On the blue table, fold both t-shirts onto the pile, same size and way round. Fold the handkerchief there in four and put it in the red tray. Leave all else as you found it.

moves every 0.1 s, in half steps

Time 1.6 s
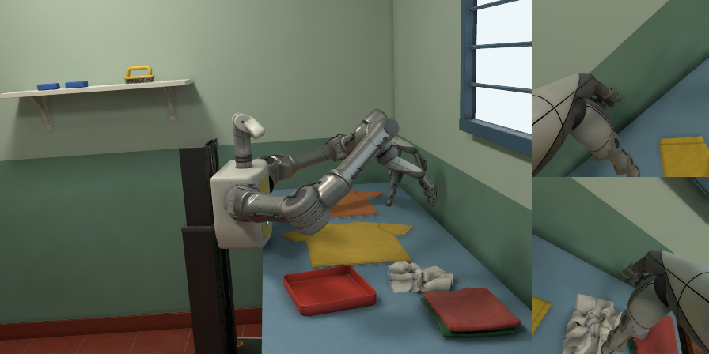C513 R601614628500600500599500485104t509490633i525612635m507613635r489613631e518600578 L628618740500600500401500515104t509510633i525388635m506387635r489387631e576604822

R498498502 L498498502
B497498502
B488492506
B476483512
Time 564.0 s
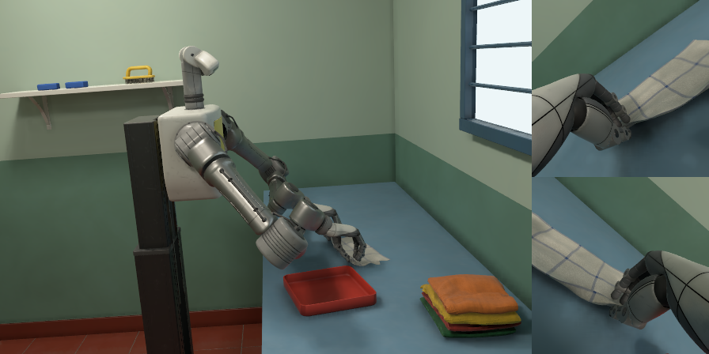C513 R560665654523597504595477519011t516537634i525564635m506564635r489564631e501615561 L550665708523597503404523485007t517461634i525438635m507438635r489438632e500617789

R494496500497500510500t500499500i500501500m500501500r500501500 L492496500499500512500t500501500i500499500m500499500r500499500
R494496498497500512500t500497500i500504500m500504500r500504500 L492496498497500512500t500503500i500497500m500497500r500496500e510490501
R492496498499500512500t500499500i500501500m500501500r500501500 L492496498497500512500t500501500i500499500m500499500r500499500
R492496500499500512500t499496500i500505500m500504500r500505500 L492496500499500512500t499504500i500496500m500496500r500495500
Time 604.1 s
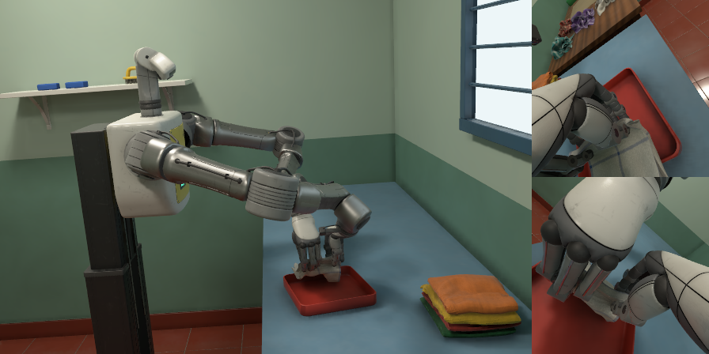C513 R541652614497599515482485597000t518545632i525561635m507562635r488557631e496573522 L518652609502599513475488596001t518455632i524438634m506437634r489439632e514577713

R501510478t500506498 L501512478t500495498
R501510478t500506498 L501512478t500495498
R503512476t500506498 L503512478t500495498
R503512478t500506498 L503512478t500495499
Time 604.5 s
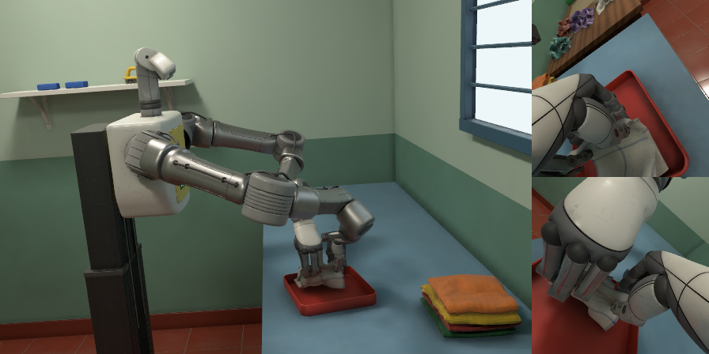C513 R542655608497599515482485597000t518545632i525561635m507562635r488557631e494575520 L519655604502599513475488596001t518455632i524438634m506437634r489439632e514579708

R503512478t500506498 L503512478t500495499
R503512478t500506498e498504500 L501512478t500495498
R503512478t500506498 L501512478t500495498
R503510480t500506498 L501512478t500495498
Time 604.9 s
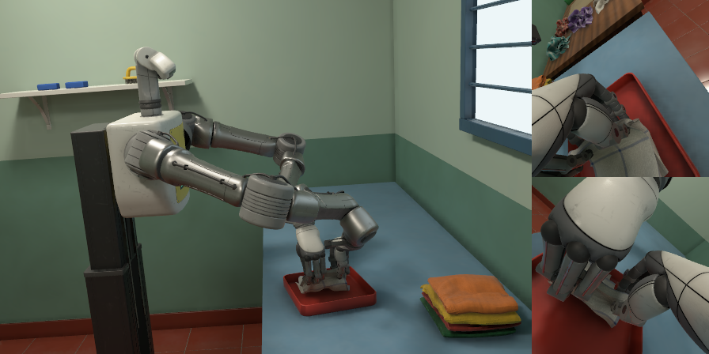C513 R543658603497599515482485597000t518545632i525561635m507562635r488557631e493576519 L521658599502599513475488596001t518455632i524438634m506437635r489440632e514582702

R503512480t500506498 L503512480t500495498
R503512478t500506498 L503512480t500495498
R501514478t500506498 L501512478t500495498
R501512478t500506498 L501512478t500495498
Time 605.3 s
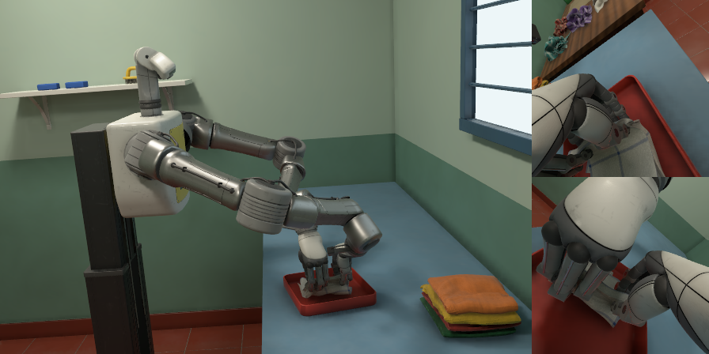C513 R544661598497599515482485597000t518545632i525561635m507562635r488557631e492578518 L522661594502599513475488596001t518455632i524438634m506437634r489440632e514584697

R503510478t500506498 L501510478t500495498
R503508478t500506498 L503508480t500495498
R503506482t500506498 L503506480t500495498
R501504484t500506498 L501504484t500495498
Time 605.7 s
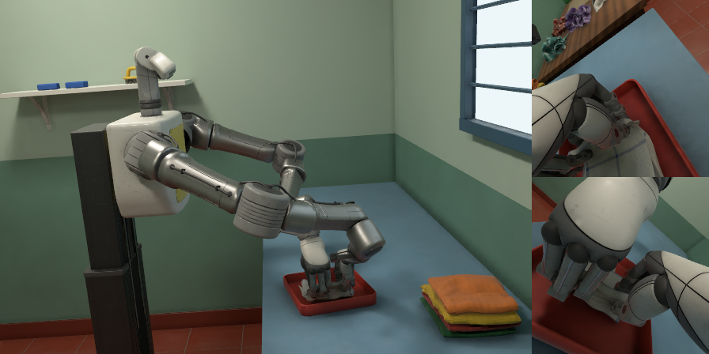C513 R545663594497599515482484597000t518545632i525561635m507562635r488557631e490580517 L523663589502599513475488596001t518455632i524438634m506437634r489440632e513586692

R501502488t500506498 L501502488t500495498
R500500492t500506498 L500500492t500495499
Rt500506498 Lt500495499
Rt500506498 Lt500495498
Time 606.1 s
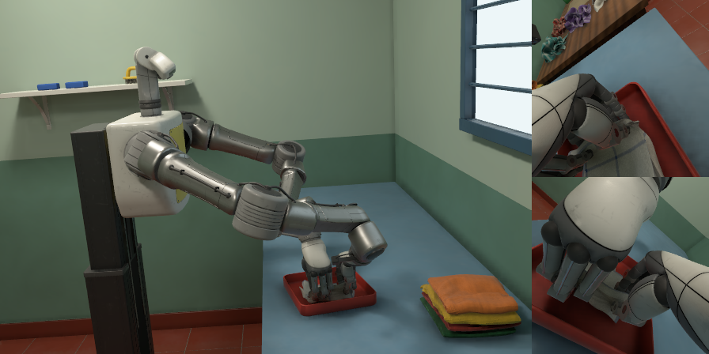C513 R545664591497599515482485597000t518545632i525561635m507562635r488557631e490580516 L523664587502599513475488596001t518455632i524438634m506437635r489440632e513586690

Rt500506498 Lt500495498
Rt500506498 Lt500495498
Rt500506498 Lt500495498
Rt500506498 Lt500495498
Rt500506498 L498498504t500495498
Rt500506498 Lt500495498
Rt500506498 Lt500495498
Rt500506498 Lt500495498
Rt500506498 Lt500495498
Rt500506498 Lt500495499
R498494504t500506498 L498494504498500498500t500495499
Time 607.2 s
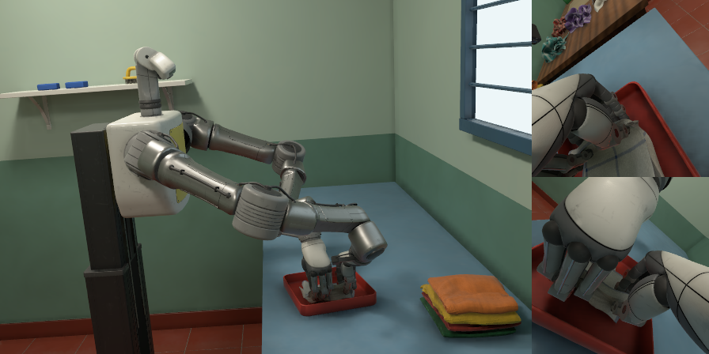C513 R545664591497599515482485597000t518545632i525561635m507562635r488557631e490580516 L523664587503599513475488596001t518455632i524439634m506437634r489440632e513586690

R498488506t500506498 L498488506t500495498e504492504
R498480508498500498500t500506498 L496480508498500500500t500495498e506486508
R496474508496500498500t500506498e508476500 L496474508496500500500t500495498e505486512
R495466510494502500500t500506498 L493468510t500495498
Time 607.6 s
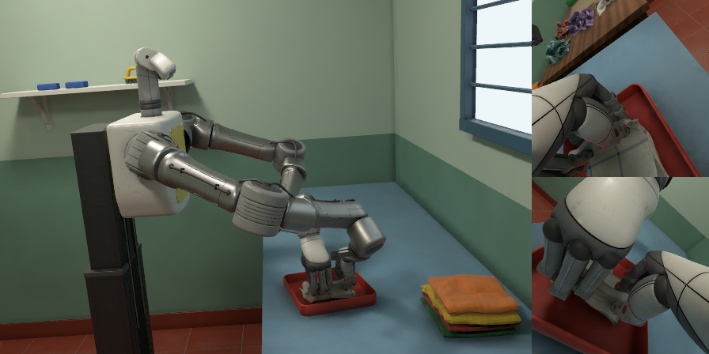C513 R545661592498599514482486597000t518545632i525561635m507562635r488557631e490577516 L523660588503599511475490596001t518455632i524438634m506437635r489440632e514584693

R495462514t500506498 L493464512496500500500t500495498
R495462516496500500500t500506498 L495462514494498500500t500495498
R497462516494500498500t500506498 L495462514494500498500t500495498
R497462516494500498500t500506498 L495462516494500498500t500495498
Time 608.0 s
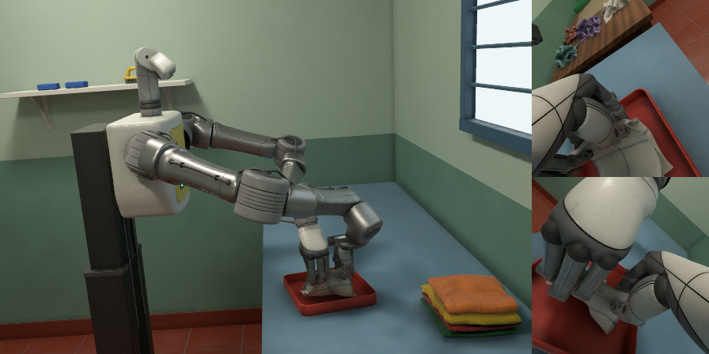C513 R545653595498599510482490598000t518545632i525561635m507562635r488557631e491571515 L522653590504600507475494597001t518455632i524438634m506437634r489440632e515581698

R495462518496500500500t500506498 L493462516t500495498
R495460518496500500500t500506498 L493462518496500500500t500495498
R495458518496500500500t500506498 L493458516496500500500t500495498
R495456518496500498500t500506498e510472507 L493456518496500500500t500495498
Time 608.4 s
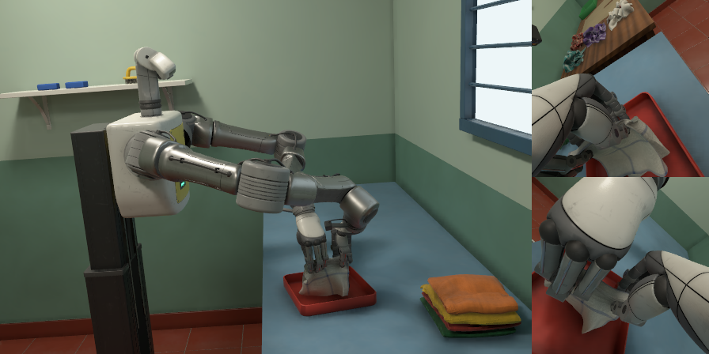C513 R544645598499600507482493598000t518545632i525561635m507562635r488557631e492565515 L522645593505600504475497597001t518455632i524438634m506437634r489439632e515578703

R495458518496500498500t500506498e512470509 L493458518496500500500t500495498
R495460520496500500500t500506498 L493462522496500500500t500494498
R495462522496500500500t500506498 L493464522496500500500t500495498
R495466524496500500500t500506498 L495466522496500500500t500494498
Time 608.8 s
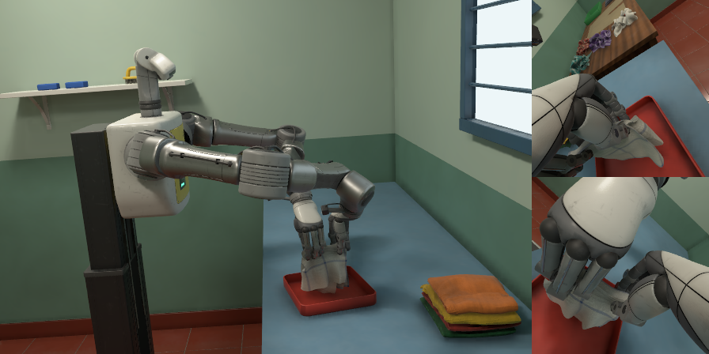C513 R543637602500600504482496598000t518545633i525561635m507562635r488557631e494559516 L521637597506600501475501597001t518455632i524438634m506437634r489439632e516574709

R495472524496500500500t500506498 L493474524496500500500t500494498e498484528
R494480528t500506498 L492480526t500495498e498484528
R492486530t500506498 L492486530t500495498e496490528
R492490534t500506498 L490490531500500500500t500495498e496492530
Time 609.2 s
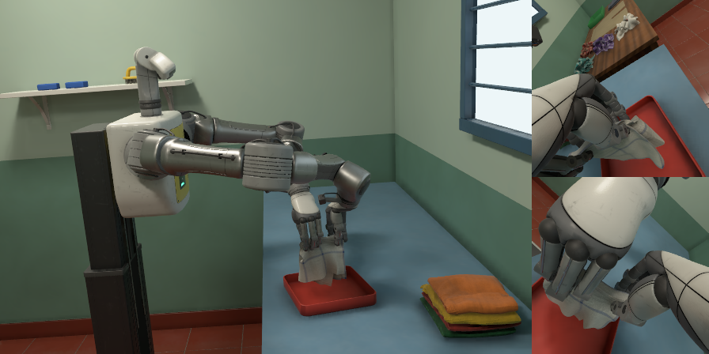C513 R542633607499600502482498598000t518545633i525561635m507562635r488557631e496556518 L520632602506600499475502597001t518455632i524438634m506437634r489439632e515571715

R492488536t500506498 L490490535t500495498e494492534
R490490539t500506498 L488490539t500494499e494490536
R490490541t500506498 L490490541t500494499e492492538
R489492543t500506498 L488494541t500494498e492490540
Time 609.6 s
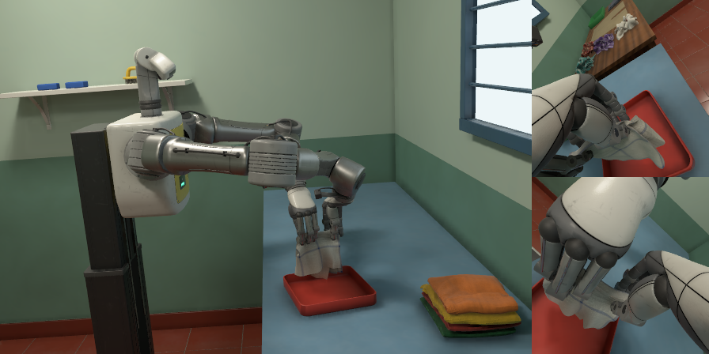C513 R540631615499600502482498598000t518545633i525561635m507562635r488557631e498555522 L518631610506600499475503597001t518455633i524438634m506437635r489439632e513570723

R491492544t500506498 L490494541t500494498m500502499r500501499
R490496541t500506498 L489496543t500494498
R492496540t500506498 L490496541t500494498
R494496540t500506498 L492498540t500494498r500501500
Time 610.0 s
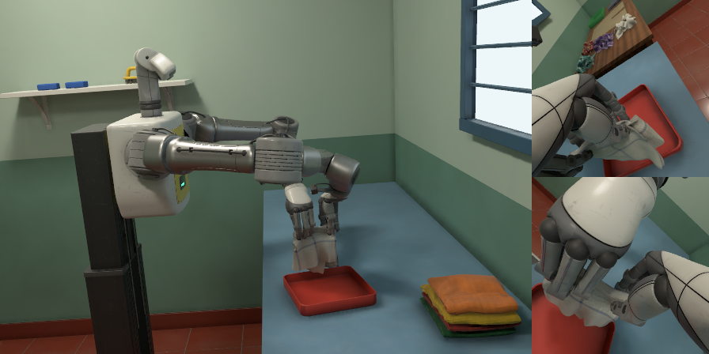C513 R538630623499600502482498598000t518545633i525561635m507562635r488557631e502555527 L516630619506600499475503597001t518455633i524438634m506437634r489440631e511568732

R494498540502502500500t500506498e519500523 L494500540504502500500t500494498
R494498538504502500500t500506498 L492500540506502500500t500494498
R494498536506502500500t500506498 L492498538506502500500t500494498
R494500538t500506498i499495498 L492498536504502502500t500494498
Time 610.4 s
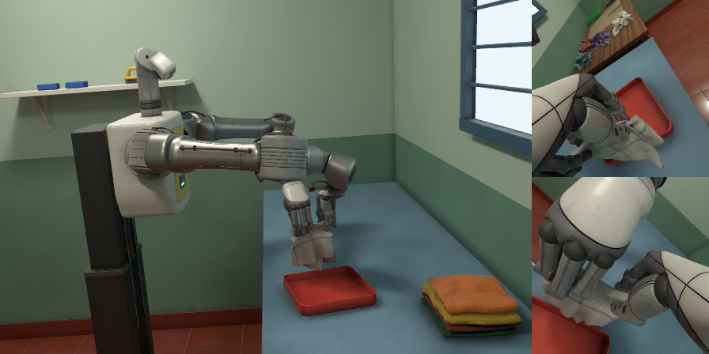C513 R537630631499600504483496598000t518545633i525561635m507562635r488557631e504555531 L515630627506600502476500597001t518455633i524438634m506437634r489440632e508565738

R494500538504502500500t500506498 L494498536504502502500t500494498
R496500536506502498500t500506498 L494500538506502500500t500494498
R496500536506502500500t500506498 L492500538506502500500t500494498
R494498536506502500500t500506498 L494500538t500494498
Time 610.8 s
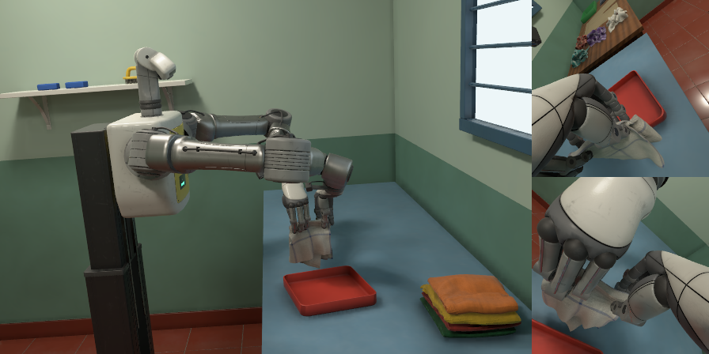C513 R537630639499600508485492598000t518545633i525561635m507562635r488557631e507557536 L514630635506600505477497597001t518455633i524438634m506437634r489440632e505562744

R494498538t500506498e513506525 L494500538504500502500t500494498
R496500538504502500500t500506498e513502525 L494500540506502502500t500494498
R496500536506502500500t500506498 L494500538506502500500t500494498
R497498524t500506498 L495500524t500494498
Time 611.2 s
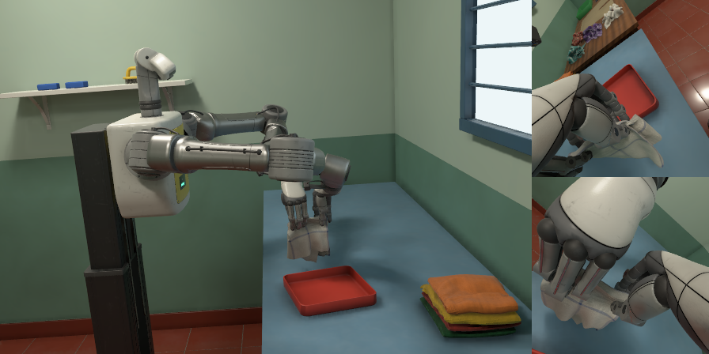C513 R536630647498599511486489598000t518545633i525561635m507562635r488557631e509558540 L513630643505600508478493597001t518455633i524438634m506437634r489440632e502559750

Rt500506498 L496498508502500500500t500494498
Rt500506498 Lt500494498
Rt500506498 Lt500494498
Rt500506498 Lt500494498
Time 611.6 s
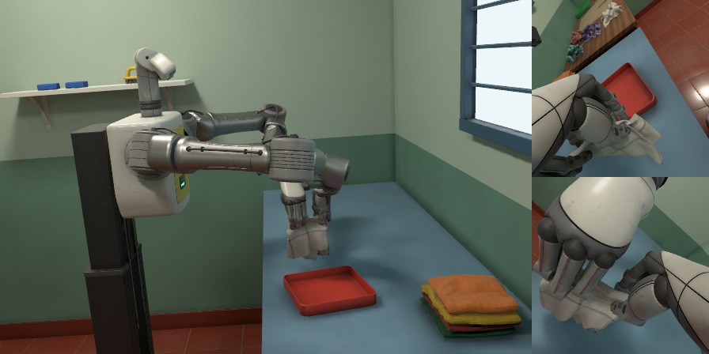C513 R536630648498599512486488598000t518545633i525561635m507562635r488557631e509558541 L513630645505600509479493597001t518455633i524438634m506437634r489440632e501558751

R498498508t500506498 L498498508502500502500t500494498
R499498520504500500500t500506498 L499498522504502502500t500494498
R498498530t500506498 L498498532506502502500t500494498
R498500534504502500500t500506498 L498500536506502502500t500494498
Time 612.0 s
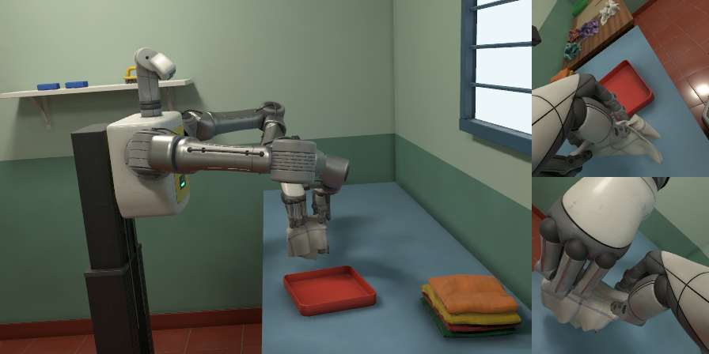C513 R536630652498599514486486598000t518545633i525561635m507562635r488557631e510560543 L513630649503599511480490597001t518455633i524438634m506437634r489440632e500555753

R498500536506502500500t500506498 L498500536506502500500t500494498e487476517
R498500536508504500500t500506498 L498500538508502500500t500494498e487474515
R498500538510504501500t500506498 L498500540510502501500t500494498e489470511
R498502538510502501500t500506498 L496500540510502501500t500494498e487476515
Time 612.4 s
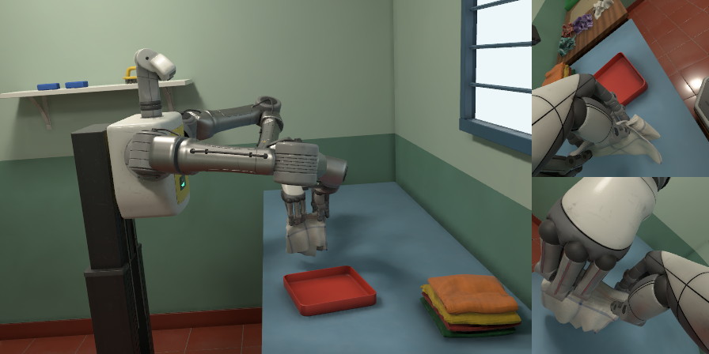C513 R535631661497598519488481598000t518545633i525561635m507562635r488557631e512562548 L513631657503599516481485597001t518455633i524438634m506437634r489440632e497550757

R500500538510502501500t500506498 L498500540510502501500t500494498
R498504538510504501500t500506498 L498504540510502503500t500494498
R500500538510504499500t500506498 L500500540510504503500t500494498
R498504534510502501500t500506498 L498504538510504501500t500494498
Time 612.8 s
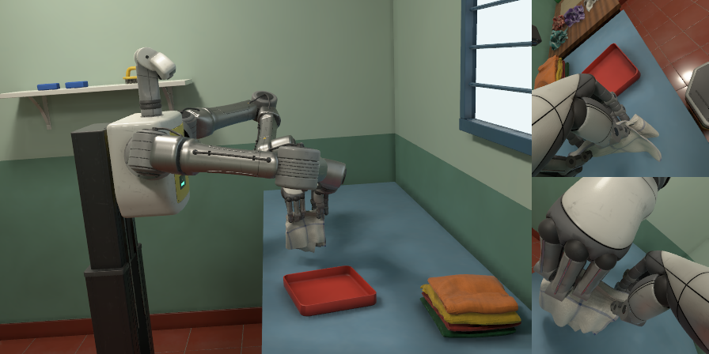C513 R536631669497597525490474596000t518545633i525561635m507562635r488557631e513566553 L513631667502597522484478596001t518455633i524438634m506437634r489440632e493546761

R498504530510502501500t500506498 L498504534510502501500t500494498
R498506528510504501500t500506498e503520520 L496506528510502501500t500494498
R499512522512504501500t500506498 L497512522512502501500t500494498
R497522514516502501500t500506498 L495522516516502501500t500494498
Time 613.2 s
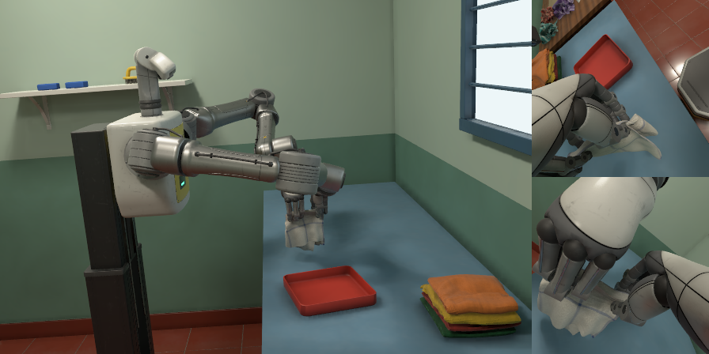C513 R536633676496595532493467594000t518545633i525561635m507562635r488557631e513570556 L513633674502596529485471595001t518455633i524438634m506437634r489440632e492544762

R496528502514500501500t500506498 L496528502516500503500t500494498
R499528490508500498500t500506498 L497528488t500494498
R497526478504500498500t500506498 L497526476504500500500t500494498
R498524470t500506498 L496526470t500494498
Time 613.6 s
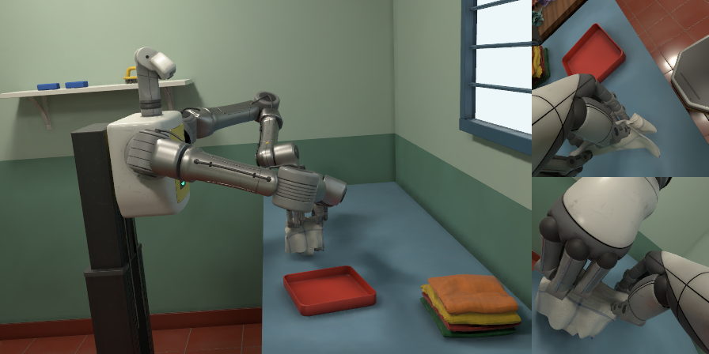C513 R535639675496592539493461592000t518545632i525561635m507562635r488557631e511580554 L513639673501593536486464592001t518455633i524438634m506437634r489440632e496548757

R498522466t500505498 L496526466t500494498
R498524466t500505498 L496526466t500494498
R496524470t500505498 L496526466500498500500t500494498
R498522470500498500500t500506498 L496524468t500494498
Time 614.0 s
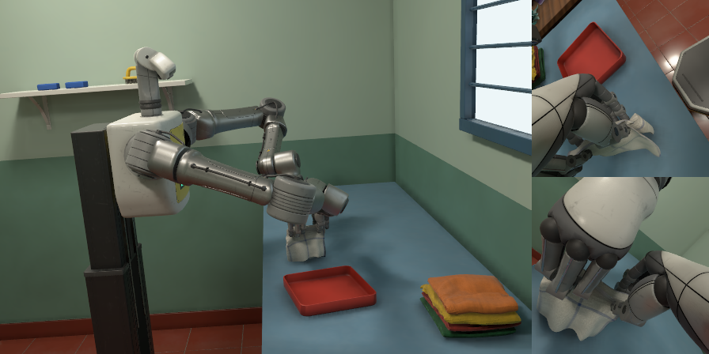C513 R536645668496592539493461592000t518545632i525561635m507562635r488557631e507584549 L513645666501593537486464592001t518455633i524438634m506437634r489440632e501554751

R498522470t500506498 L496524468t500494498
R498522470500498500500t500506498e489518487 L496524468498498498500t500494498e518524469
R498520470498498500500t500506498 L496520466t500494498e516524473
R498516468496498500500t500506498 L496518464498498500500t500494498e516528469
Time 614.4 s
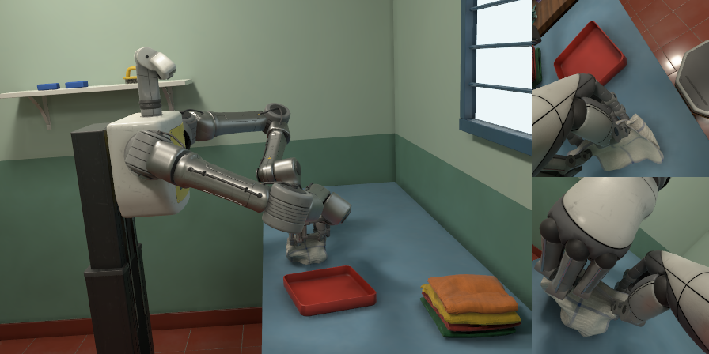C513 R535650662496592539491461592000t518545632i525561635m507562635r488557631e505588545 L513650660501593537485464592001t518455633i524438634m506437634r489440632e505559746

R498516468496496500500t500506498 L496518464496496500500t500494498e514528471
R496516468t500506498 L496516462t500494498e512530475
R498512468498498500500t500506498 L496514462496496498500t500494498e512526473
R496510466496496500500t500506498 L494512462496496500500t500494498e512522471
